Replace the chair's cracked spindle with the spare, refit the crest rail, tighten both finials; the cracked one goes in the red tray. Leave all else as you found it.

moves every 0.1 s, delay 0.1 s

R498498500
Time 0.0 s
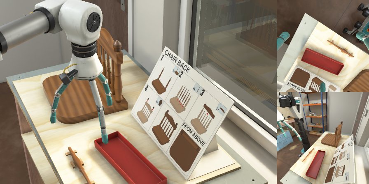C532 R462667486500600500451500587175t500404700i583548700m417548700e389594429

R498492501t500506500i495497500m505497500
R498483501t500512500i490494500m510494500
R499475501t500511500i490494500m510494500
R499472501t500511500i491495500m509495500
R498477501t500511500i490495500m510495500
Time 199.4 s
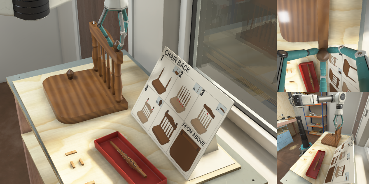C532 R475675613499600499599501489025t500482698i517508699m484511699e418603540

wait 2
Rt500520493i469488488m527480488
Rt500509498i487495496m512492496
Rt500499500i501500500m500501500
Ri501501500m499501500
Rt500499500i501501500m499500500
Rt500498500i501501500m498500500
Rt500496500i503502500m496502500
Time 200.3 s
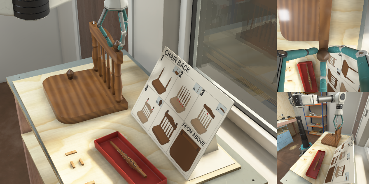C532 R475675613499600499600501493030t500480699i519510699m481512699e418603540

R498498499t500491500i507505500m493504500
Rt500493501
Rt500496501
Rm499500500
Rt500499500
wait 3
R498487499
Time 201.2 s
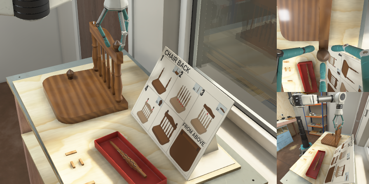C532 R475675613499600499600501492048t500470699i526515699m474515699e418603540

R497476500500499500500
R493467504500489500500
R486465508500477500500
R479467514500463500500
R475470518501453500500
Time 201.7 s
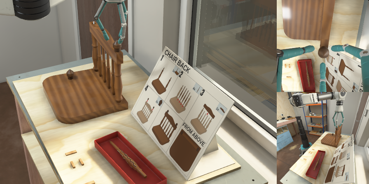C532 R474667614499600499600501503048t500470699i526515699m474515699e418602541

R472474520501448500500
R471478521501445500500
R470485522500444500500
R471492522500444500500
R471502522500444500500
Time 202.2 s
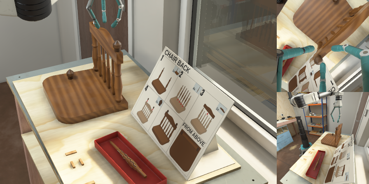C532 R462657623500600500568500573048t500470699i526515699m474515699e418605545

R470511522500444500500
R470521521500444500500
R470531522500444501500
R471539522501444501500
R471546522501444500500
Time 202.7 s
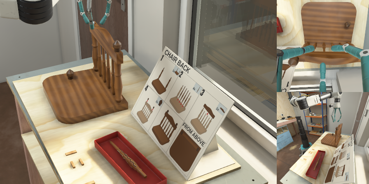C532 R452662632500600499503501600048t500470699i526515699m474515699e418609548

R470550522501444500500
R470551521501444500500e497520510
R470551522500444500500e497519514
R471551522500444500500e496521516
R470550522501444500500e495524517
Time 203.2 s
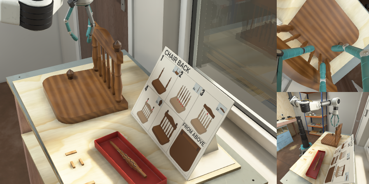C532 R441683641499600499431500572048t500470699i526515699m474515699e417616553

R471550522501444500500
R470549521501444500500
R471548522501444500500
R471547521501445499500
R473545520501449499500
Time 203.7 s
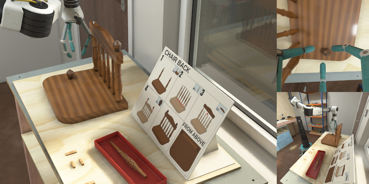C532 R430704651499600499400499502048t500470699i526515699m474515699e415627560

R479539515501460499500
R485531510500473500500
R492519505500485500500
hold
R498502500
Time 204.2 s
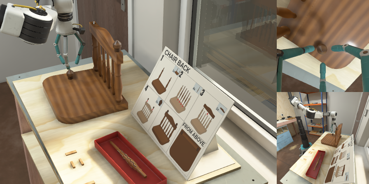C532 R422720657499600499413499450048t500470699i526515699m474515699e411635567

hold
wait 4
R500498499
hold
hold
hold
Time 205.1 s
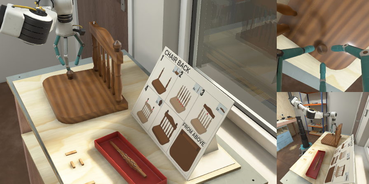C532 R422720657500600499414499449048t500470699i526515699m474515699e411635567

R498505500t500502500i498499500m502499500
R498513501501500499500t500505499i493496499m507496499
R498519501t500502500i499499500m501499500
R498521501
R498520500
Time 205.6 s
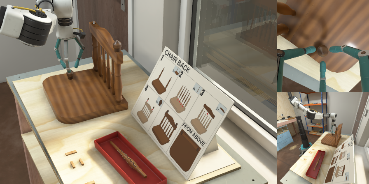C532 R422725658500600500414500449041t500473699i523513699m477513699e410636567

R499518499
R499511499
hold
R498501499
hold
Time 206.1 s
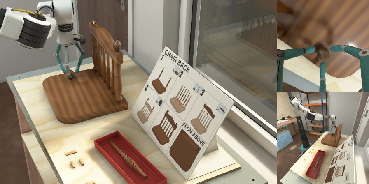C532 R422731658500600500414500449043t500472699i525514699m475514699e409639568

hold
hold
Rt500505500i496498500m505498500
Rt500510500i491495500m509495500
Rt500505499i494497499m506497499
Rt500501500i499500500m501500500
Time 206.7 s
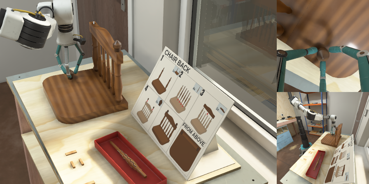C532 R422731658500600500414500449030t500479699i519511699m481511699e409639568

Rt500505499i495497499m506497499
Rt500513497i484491495m516491495
Rt500520493i475486490m524486490
Rt500520493i474485489m525485489
hold
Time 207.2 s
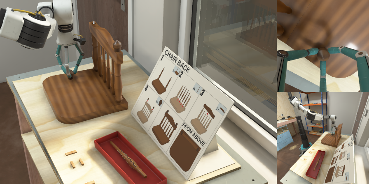C532 R422731658500600500414500449026t500482698i517510699m483510699e409639568

Rt500518494
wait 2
R499486500
R501473501
R505455503500498500500
R508443505500495500500
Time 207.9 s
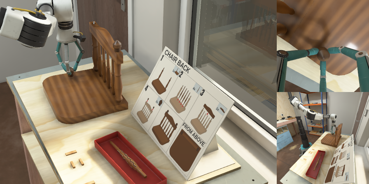C532 R422726658500600500414501449025t500482698i517510699m483510699e410638567

R512433508500494500500
R512430508500493500500
R513428509500493500500
R514428509499492500500
R517430511499491500500
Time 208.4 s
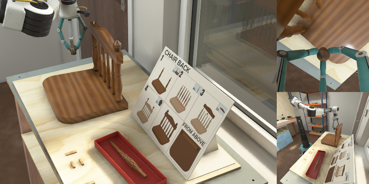C532 R428700661501600501419501442025t500482698i517510699m483510699e413629569

R521432514499489500500
R527437518500486500500
R533443521500483500500
R538453524500480500500
R538465525499480500500
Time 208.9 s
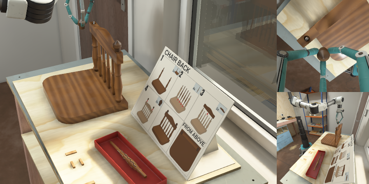C532 R439674668500600500431500428025t500482698i517510699m483510699e413622580

R529483519500484499500
R518498511500490499500
R508504504
hold
Rm525486489
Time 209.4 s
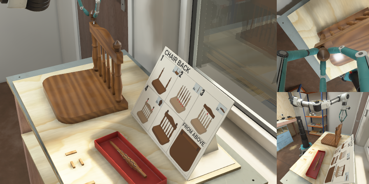C532 R449670675499600500445500417025t500482698i517510699m483510699e410617593

R499500499500500499500
R498499499
hold
R498499499
R498502498
R498504498
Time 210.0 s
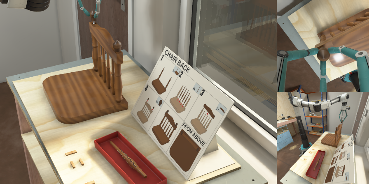C532 R449670675500600500445500417025t500482698i517510699m484510699e409617593

R498505498
R498505499
R498505499
R498505499
hold
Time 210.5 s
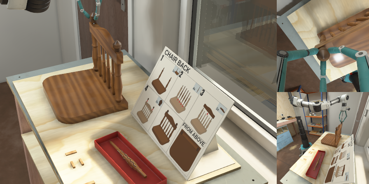C532 R449673675500600500445500417025t500482698i517510699m484510699e409618592

hold
hold
R499499498500522500500
R499499498500544500500
R499499498500561500500e497503504
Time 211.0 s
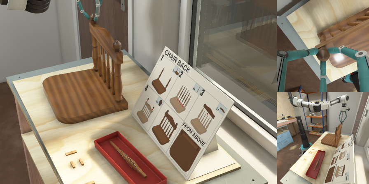C532 R449673675500600500441500419025t500482698i517510699m484510699e409618593

R499499498500568500500
R498499498500570500500
R498499498500571500500t500518494i474486489
R498499498500570500500
R498499498500570500500
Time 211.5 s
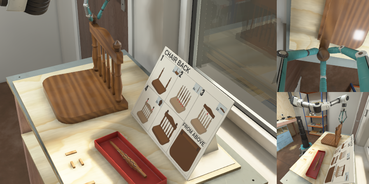C532 R449673675500600500400500498025t500482698i517510699m484510699e408620594

R498499499500570500500
R498500499500571500500
R498499499500571500500
R498499499500571500500
R498499499500570500500
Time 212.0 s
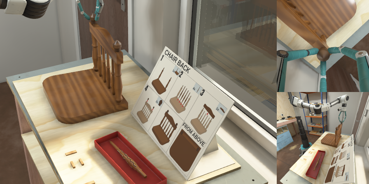C532 R449674675500600500444500583025t500482698i517510699m484510699e406624596

R498499499499570500500e493505509
R498500499500571500500
R498500499500571500500
R498500499500571500500i473487489m524485490
R499499500500570500500
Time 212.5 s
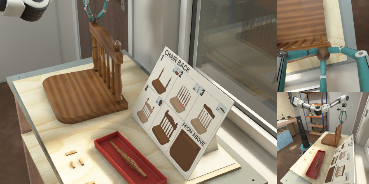C532 R449674675500600500539500592025t500482698i517510699m484510698e404628598

R499500500500570500500
R499500499500570500500
R499500499499571500500
R499500499499571500500e489505514
R499500499499571500500e492503510
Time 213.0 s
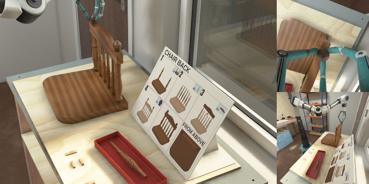C532 R449674675499600500600501508025t500481698i517510699m484510698e398633604

R499500499500571499500e496502506
R499500499500571499500e498500503
R499500499500570499500e501498502
R499500499500570500500e501497501
R499500499500567500500e501497501
